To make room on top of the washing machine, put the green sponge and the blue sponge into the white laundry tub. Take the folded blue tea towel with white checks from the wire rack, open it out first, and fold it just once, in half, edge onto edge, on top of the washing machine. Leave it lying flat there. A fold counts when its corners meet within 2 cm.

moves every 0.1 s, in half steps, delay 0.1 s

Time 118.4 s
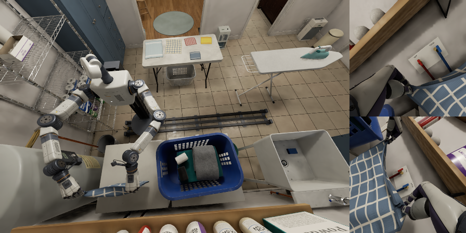C566 R347706211505585447577463448000t518537625i517551626m506545563r490543556l478542551e281677316 L428706218504591458492542590000t515459626i516445627m506455563r490457556l478458551e460697332

hold
hold
hold
hold
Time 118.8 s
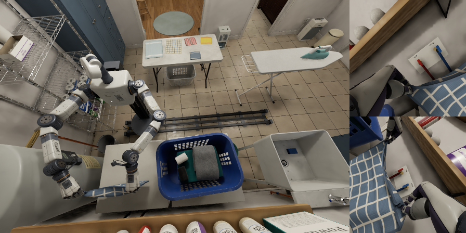C566 R347706211505585447577463448000t518537625i517551626m506545563r490543556l478542551e281677316 L428706218504591458492542590000t515459626i516445627m506455563r490457556l478458551e460697332

hold
hold
hold
hold
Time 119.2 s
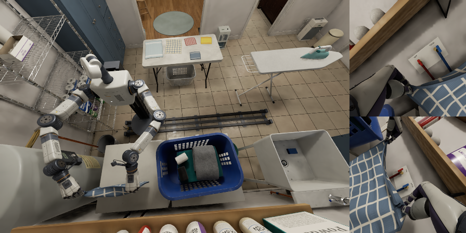C566 R347706211505585447577463448000t518537625i517551626m506545563r490543556l478542551e281677316 L428706218504591458492542590000t515459626i516445627m506455563r490457556l478458551e460697332

hold
hold
hold
hold
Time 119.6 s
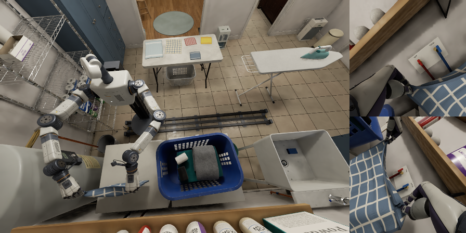C566 R347706211505585447577463448000t518537625i517551626m506545563r490543556l478542551e281677316 L428706218504591458492542590000t515459626i516445627m506455563r490457556l478458551e460697332

hold
hold
hold
hold
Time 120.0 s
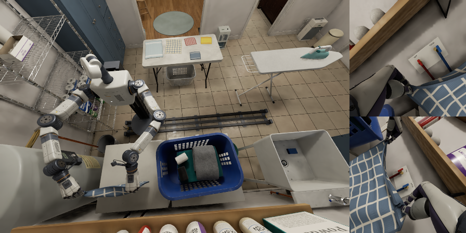C566 R347706211505585447577463448000t518537625i517551626m506545563r490543556l478542551e281677316 L428706218504591458492542590000t515459626i516445627m506455563r490457556l478458551e460697332

hold
hold
hold
hold
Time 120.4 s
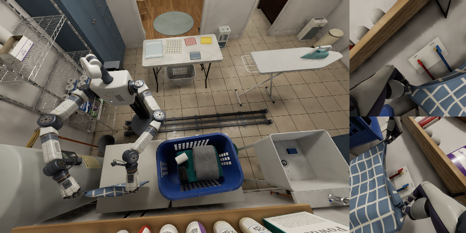C566 R347706211505585447577463448000t518537625i517551626m506545563r490543556l478542551e281677316 L428706218504591458492542590000t515459626i516445627m506455563r490457556l478458551e460697332

hold
hold
hold
hold
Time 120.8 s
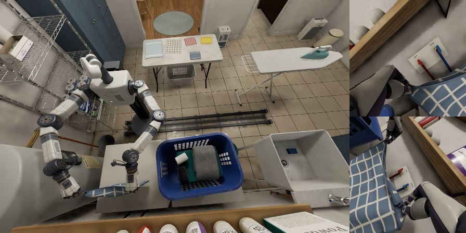C566 R347706211505585447577463448000t518537625i517551626m506545563r490543556l478542551e281677316 L428706218504591458492542590000t515459626i516445627m506455563r490457556l478458551e460697332

hold
hold
hold
hold
